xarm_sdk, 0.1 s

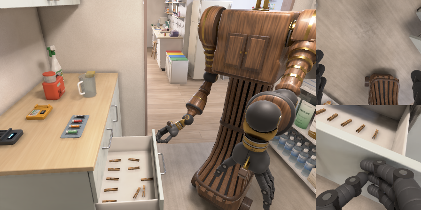R 352 -357 120, 74 -44 -51, -35 -90 26, 0, tips 0 -9 145, 23 -2 143, 0 6 147, -23 4 147. L 697 236 451, 1 0 -100, 0 -100 0, 126, tips 0 76 145, 23 -74 147, 0 -74 147, -23 -74 147. Camera 1178 305 922, -69 -56 -46, -64 77 2
right.set_servo_cartesian([352.1, -356.7, 120.1, 153.0, -55.3, 1.2])
right.set_gripper_position(0)
right.move_thumb(0.0, -9.5, 145.4)
right.move_index(23.0, -2.3, 143.1)
right.move_middle(0.0, 5.6, 147.4)
right.move_ring(-23.0, 4.1, 146.6)
left.set_servo_cartesian([697.3, 236.4, 450.7, -180.0, -0.4, 0.1])
left.set_gripper_position(850)
left.move_thumb(0.0, 75.8, 144.9)
left.move_index(23.0, -74.1, 146.5)
left.move_middle(0.0, -74.1, 146.5)
left.move_ring(-23.0, -74.1, 146.5)

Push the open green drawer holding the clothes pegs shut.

right.set_servo_cartesian([379.4, -380.3, 120.8, 153.1, -55.2, 0.5])
right.move_thumb(0.0, -6.6, 143.4)
right.move_index(23.0, 3.4, 146.3)
right.move_middle(0.0, 2.7, 146.2)
right.move_ring(-23.0, 2.6, 146.1)
left.set_servo_cartesian([698.6, 236.2, 449.7, -179.9, -0.3, 0.1])
left.move_thumb(0.0, 76.0, 144.9)
